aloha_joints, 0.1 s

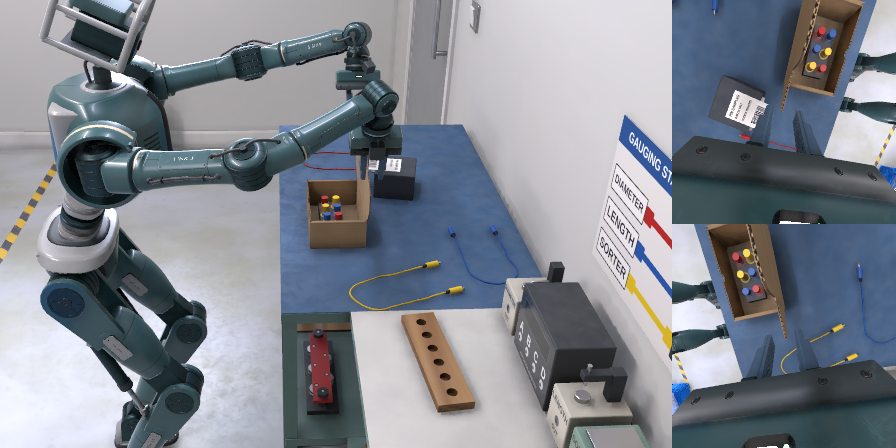R joints 96 17 -67 41 -90 103 -62, 620 -152 228, 1 28 -96, 100 -2 0, 28. L joints 97 15 -67 36 -92 104 -67, 627 155 232, 1 -27 -96, -100 2 -1, 28. Torso joints 365. Base. Camera 370 -1657 1003, 10 85 -51, 99 -10 2
[1.694, 0.254, -1.167, 0.622, -1.597, 1.807, -1.172, 0.26, 1.676, 0.294, -1.177, 0.715, -1.571, 1.799, -1.081, 0.26, 0.365, 0.000, 0.000, 0.000]

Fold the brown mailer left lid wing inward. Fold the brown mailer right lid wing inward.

[1.637, 0.273, -1.170, 0.701, -1.599, 1.763, -1.130, 0.26, 1.627, 0.310, -1.183, 0.774, -1.575, 1.758, -1.055, 0.26, 0.365, 0.000, 0.000, 0.000]
